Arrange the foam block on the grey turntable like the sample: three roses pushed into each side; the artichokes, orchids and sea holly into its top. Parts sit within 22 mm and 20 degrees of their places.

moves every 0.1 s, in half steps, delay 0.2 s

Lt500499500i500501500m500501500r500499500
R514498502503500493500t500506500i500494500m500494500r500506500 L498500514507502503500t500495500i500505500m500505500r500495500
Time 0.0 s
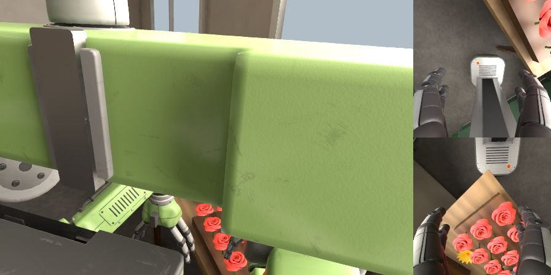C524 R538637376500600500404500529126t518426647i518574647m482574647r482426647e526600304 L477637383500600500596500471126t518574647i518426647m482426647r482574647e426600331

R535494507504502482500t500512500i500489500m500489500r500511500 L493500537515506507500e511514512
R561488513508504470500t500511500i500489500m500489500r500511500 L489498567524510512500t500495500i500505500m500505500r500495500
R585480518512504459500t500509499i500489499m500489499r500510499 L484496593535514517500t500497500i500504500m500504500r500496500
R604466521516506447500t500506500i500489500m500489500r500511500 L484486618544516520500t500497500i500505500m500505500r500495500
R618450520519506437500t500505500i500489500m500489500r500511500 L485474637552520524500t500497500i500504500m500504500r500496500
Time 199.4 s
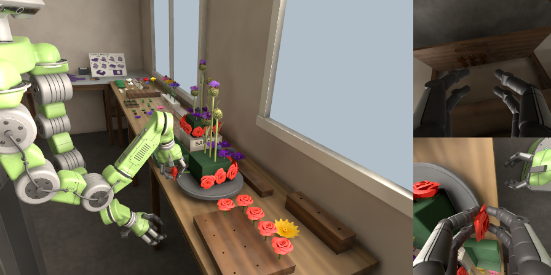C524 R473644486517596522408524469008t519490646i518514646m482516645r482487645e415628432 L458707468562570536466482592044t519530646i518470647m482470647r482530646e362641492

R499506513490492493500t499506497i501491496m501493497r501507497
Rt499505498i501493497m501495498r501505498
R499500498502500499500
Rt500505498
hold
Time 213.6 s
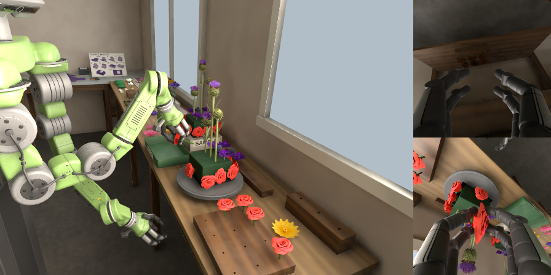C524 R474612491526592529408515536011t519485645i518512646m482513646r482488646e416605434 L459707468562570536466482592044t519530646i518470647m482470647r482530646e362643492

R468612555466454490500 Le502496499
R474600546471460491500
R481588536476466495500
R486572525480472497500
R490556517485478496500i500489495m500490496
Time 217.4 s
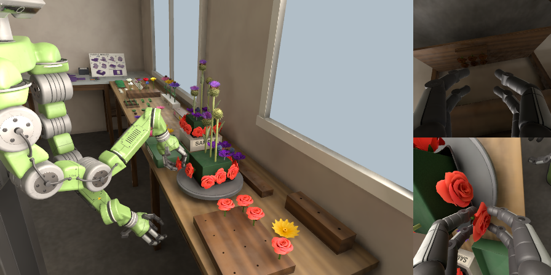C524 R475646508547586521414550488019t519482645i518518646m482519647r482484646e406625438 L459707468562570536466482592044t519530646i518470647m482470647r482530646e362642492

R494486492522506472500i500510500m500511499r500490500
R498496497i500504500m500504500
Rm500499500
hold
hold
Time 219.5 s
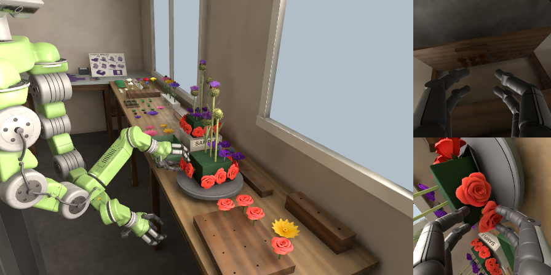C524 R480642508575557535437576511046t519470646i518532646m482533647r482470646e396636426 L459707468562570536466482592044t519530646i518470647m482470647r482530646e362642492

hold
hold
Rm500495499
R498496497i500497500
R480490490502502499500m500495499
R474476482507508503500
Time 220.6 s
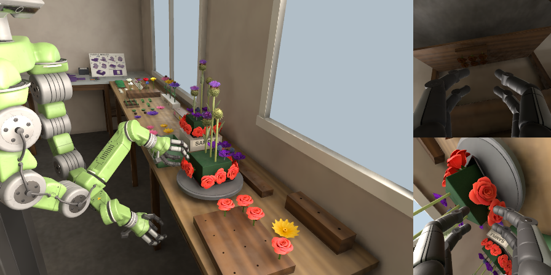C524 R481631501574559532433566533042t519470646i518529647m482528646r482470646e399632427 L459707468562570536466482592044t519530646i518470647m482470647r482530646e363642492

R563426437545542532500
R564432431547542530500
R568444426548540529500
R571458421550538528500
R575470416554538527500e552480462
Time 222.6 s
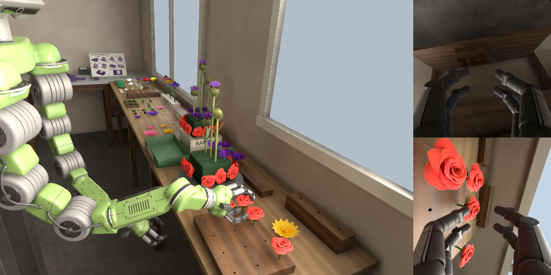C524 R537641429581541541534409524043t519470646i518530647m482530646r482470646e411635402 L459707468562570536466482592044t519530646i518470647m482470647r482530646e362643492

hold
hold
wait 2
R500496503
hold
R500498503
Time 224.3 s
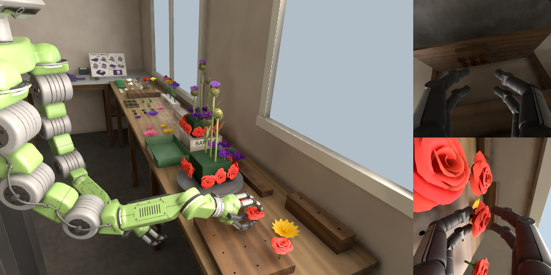C524 R547650435583541539537409517026t519479646i518522647m482523646r482476646e418633404 L459707468562570536466482592044t519530646i518470647m482470647r482530646e362643492

Rt500504500i500495500m500496500r500504500
R498498501t500505500i500495500m500496500r500504500
Rt500504500i500495500m500496500r500504500
Rt500505500i500495500m500496500r500504500
Rt500501500i500498499m500499500r500501500
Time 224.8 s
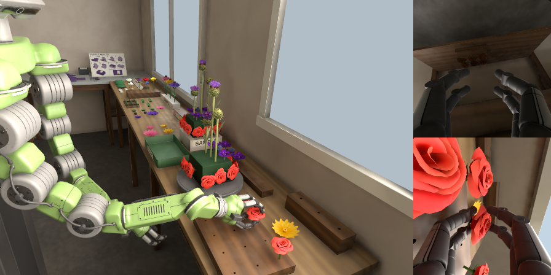C524 R548650435583541539537409518015t519485647i518516647m482519646r482481646e420632404 L459707468562570536466482592044t519530646i518470647m482470647r482530646e362643492

Rt500504498i500493497m500495498r500505498
R498494501t499507496i500488495m500490496r500510496
R498476501t499509496i500486494m500487495r500513495
R496456501i500487495
R490442500498496497500t500508497i500488495m500489496r500511496
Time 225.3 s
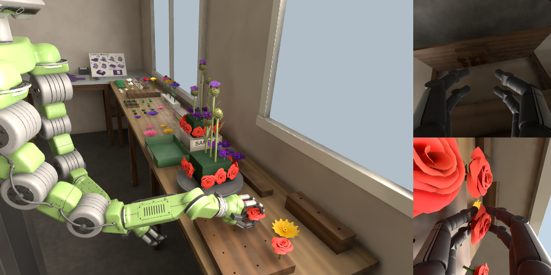C524 R548648435583541539537409517011t518487646i518514646m482517646r482483646e420632404 L459707468562570536466482592044t519530646i518470647m482470647r482530646e362643492

R484436499493490493500
R470432497481476484500i500489496
R456432497471462477500
R446430500464452471500
R441430503459448468500
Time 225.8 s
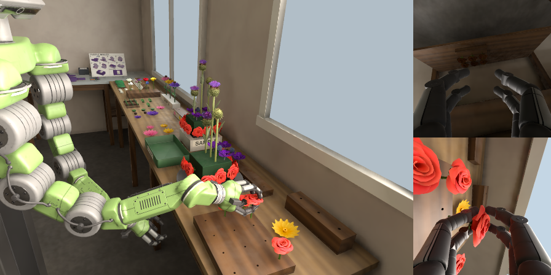C524 R542632435580537547523409534009t519487646i518513646m482516645r482484645e418631402 L459707468562570536466482592044t519530646i518470647m482470647r482530646e362643492

R440432506459446468500
R443438510458446469500
R443442514455446468500
R444450518453446470500
R444456521454448471500
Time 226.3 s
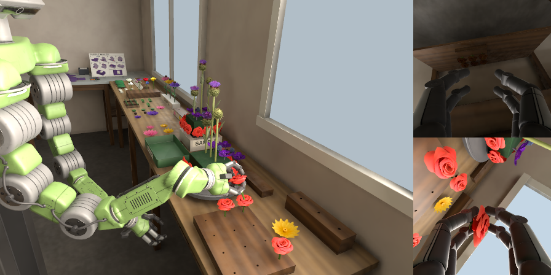C524 R527615437563539567473430566008t519488646i518512646m482515645r482485645e420628399 L459707468562570537466482592044t519530646i518470647m482470647r482530646e362643492

R444460526453450472500
R445470533450450472500
R447478536447452472500
R448488540447452472500
R448496545448452473500
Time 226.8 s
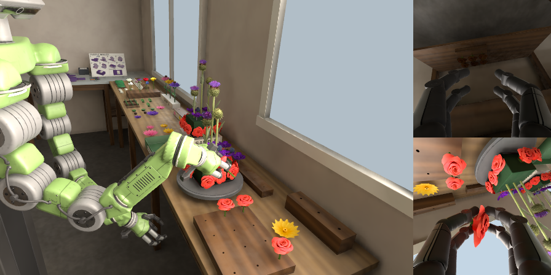C524 R512607445544557570429474565008t519488646i518512646m482515645r482485645e426621401 L459707468562570537466482592044t519530646i518470647m482470647r482530646e362643492

R450510546451452474500r500507498
R452522547451450474500
R454536546452448475500
R454546546454448477500
R455558547455448476500
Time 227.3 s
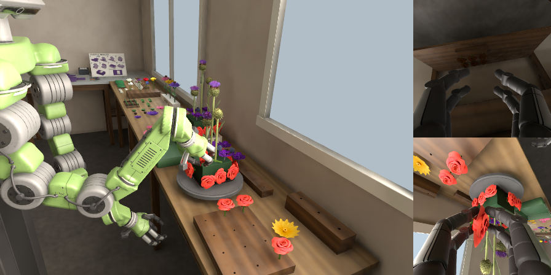C524 R499612456532577555406519528008t519488646i518512646m482514645r482485645e426618410 L459707468562570537466482592044t519530646i518470647m482470647r482530646e362643492

R455568547455446476500
R457578546456446477500
R461582545459446481500
R465580540464452484500
R469572535469458485500
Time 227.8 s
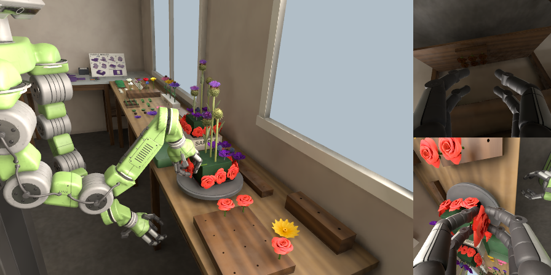C524 R488631468527590535413538468008t519488646i518512646m482514645r482485645e419626420 L459707468562570536466482592044t519530646i518470647m482470647r482530646e362643492

R476560528476466488500
R482546520481474491500
R490524510
R495506504499496498500
hold
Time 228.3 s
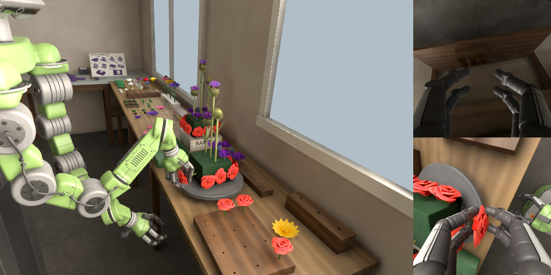C524 R482646474527593524430536438007t519488646i518512646m482514645r482485645e414632424 L459707468562570536466482592044t519530646i518470647m482470647r482530646e362643492

Rt500507497m500492497
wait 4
R499498498
hold
R499500498
hold
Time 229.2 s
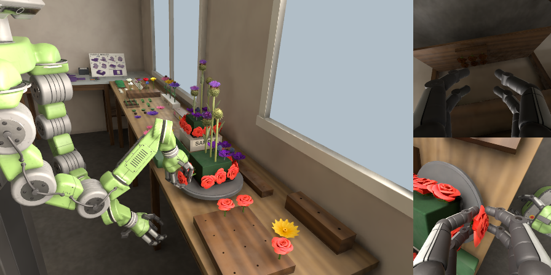C524 R482646474527593524430536438007t519488645i518512646m482514645r482485645e414632424 L459707468562570536466482592044t519530646i518470647m482470647r482530646e362643492

hold
R504500505495498504500
R509504509493498507500
R516502515495498506500
R521500519
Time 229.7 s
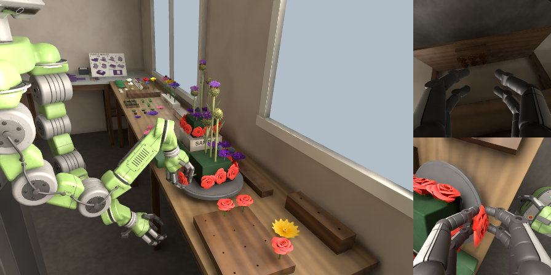C524 R484647475524595522430533437007t519488645i518512646m482514645r482485645e416631425 L459707468562570536466482592044t519530646i518470647m482470647r482530646e362643492

R521498519
R519498519
R513496515
R508496511i499488495
R505496506
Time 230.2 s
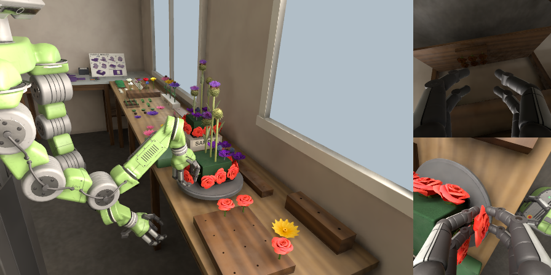C524 R489647480523595521430531436007t519489645i518513646m482515645r482486645e421628429 L459707468562570536466482592044t519530646i518470647m482470647r482530646e362643492

hold
hold
hold
R498496501502502499500t500504498i500491496m500493498r500504499
R498496501505502496500t500501500i500497499m500498500r500502500
R497496500513502493500t500499500i500501500m500501500r500499500
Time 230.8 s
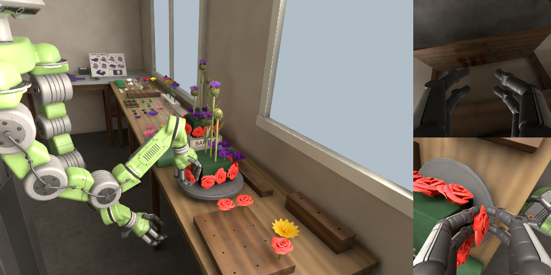C524 R490647480523595521430531436007t519489645i518512646m482515645r482486645e421627429 L459707468562570536466482592044t519530646i518470647m482470647r482530646e362643492

R496494498521502488500t500499500i500501500m500501500r500499500
R496486495531502482500t500498500i500502500m500501500r500498500
R494480495539502479500t500498500i500502500m500501500r500498500
R494476492544504475500t500493500i500506500m500505500r500494500
R495476489543506474500t500487500i500513499m500512499r500486500
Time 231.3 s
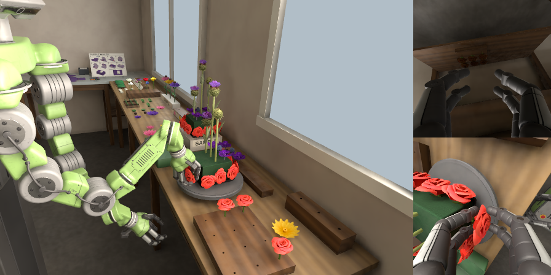C524 R490645480533587537433549445014t519487646i518517647m482519646r482484645e414635421 L459707468562570536466482592044t519530646i518470647m482470647r482530646e362643492

R497482492527504483500t500486501i500515499m500515499r500483500
Ri500510500m500513500r500489501
Ri500504501m500504501r500497501
R498502501i500499501m500497501
Rt500499500i500499500
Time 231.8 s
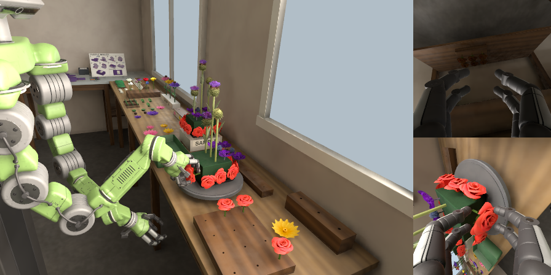C524 R489641479546570555440570461043t519472646i518531646m482535646r482468646e405641414 L459707468562570536466482592044t519530646i518470647m482470647r482530646e362643492

Rm500496500
hold
R494498499
hold
hold
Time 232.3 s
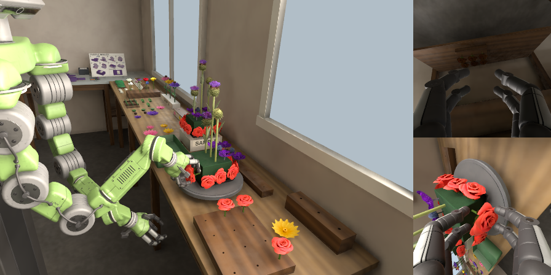C524 R489641479545570555440570461044t519470647i518530647m482530647r482470647e405641414 L459707468562570536466482592044t519530646i518470647m482470647r482530646e362643492

hold
R504498502513502493500
R508498504525504487500
R510498507521504488500
R515498511511504492500
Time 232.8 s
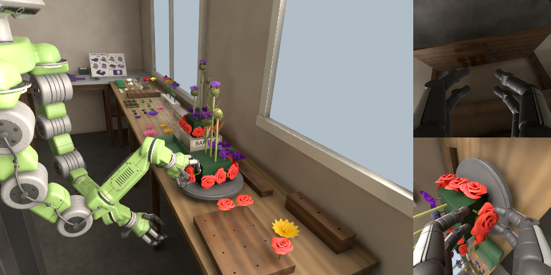C524 R490641480549563560442575468044t519470647i518530647m482532647r482470647e402643412 L459707468562570536466482592044t519530646i518470647m482470647r482530646e362643492

R517498517506502495500i500499500m500497500
R517498517i500498500m500495500
R515498514i500497500
R511498512i500496500m500494500
Rm500493500
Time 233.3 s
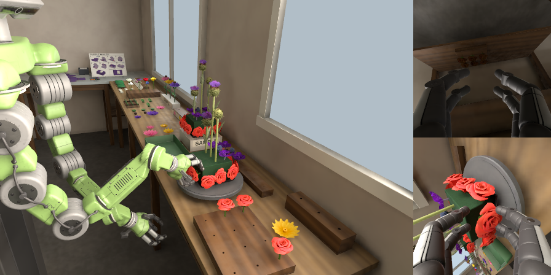C524 R494641482552558563445579473046t519470647i518532647m482534647r482470647e402643412 L459707468562570536466482592044t519530646i518470647m482470647r482530646e362643492

Ri500496500m500493499
Rm500493499
Rm500493499
Rm500493499
R495494496i500497499m500493499 Lt500495500i500505500m500505500r500495500
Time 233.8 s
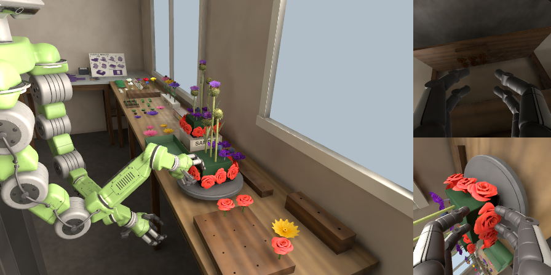C524 R494641483552558563445579473044t519470647i518530647m482531647r482470647e403643413 L459707468562570536466482592044t519530646i518470647m482470647r482530646e362643492

R481488481m500493499
R483488456505506504500i500500499 Li500505500m500505500r500495500
R502494427515518511500i500502500m500501500 Lt500496500i500505500m500505500r500495500
R524500404525528517500m500504501 Lt500496500i500505500m500505500r500495500
R538502386531534522500m500505501 Lt500496500i500505500m500505500r500495500
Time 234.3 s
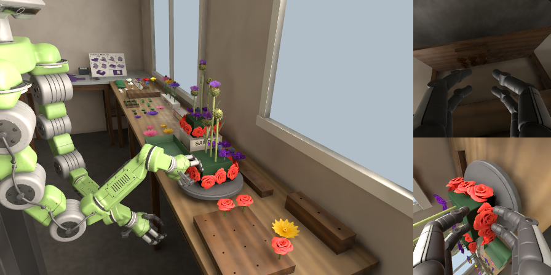C524 R493639474554557563441578481042t519470647i518528646m482525646r482470647e399644409 L459707468562570536466482592033t519525646i518475647m482475647r482525646e362643492

R542502373536538526500 L495498504500494500500t500496500i500505500m500505500r500495500
R539498370538540529500 L486494508500484500500t500496500i500505500m500505500r500495500
R534494369540542531500 L477488512500472500500t500496500i500505500m500505500r500495500
R529490366541540529500 L467482519500458500500t500496500i500505500m500505500r500495500
R521486366543540528500 L462464523499450508500t500496500i500505500m500505500r500495500
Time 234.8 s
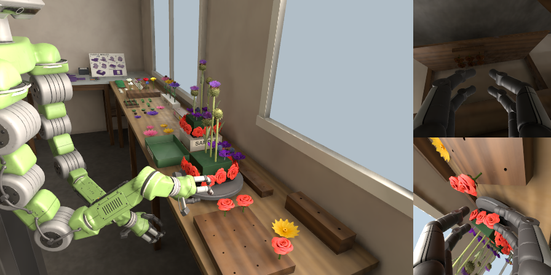C524 R504639440562550560425559529043t519470647i518530646m482530647r482470647e397644401 L456706470557570543456482588020t519518646i518482647m482482647r482518646e363642491

R516482365544540530500e505498486 L461432518494448522500t500496500i500505500m500505500r500495500e534470475
R511478366548538532500e523496466 L474398509487460534500t500496500i500505500m500505500r500495500
R504472366551538532500e525492462 L495376496480486547500t500496500i500505500m500505500r500495500
R495470368551538532500e521488460 L513366498472510553500t500496500i500505500m500505500r500495500e535470487
R486466369551536532500 L526364516464524549500t500496500i500505500m500506500r500495500
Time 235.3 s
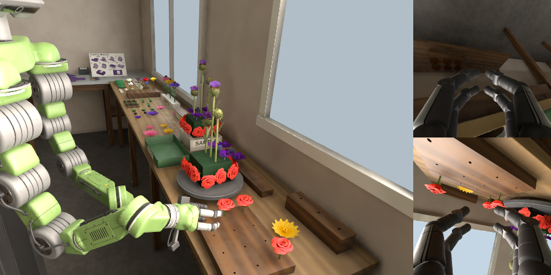C524 R508633403570543557432514572043t519470647i518530646m482530647r482470647e401643393 L448686473523583551434474571007t519512646i518489647m482489647r482511647e371635486

R474466373551536530500 L535376544458534541500t500496500i500505500m500505500r500495500
R462462377550536528500 L540398579451540528500t500496500r500496500
R447464383548536525500 L540426609451544514500t500496500
R432464389545536522500 L534450626455546496500t500494497i500511495m500512495r500489495
R419466396541536519500 L525458633460550482500t500490495i500517491m500518491r500483491
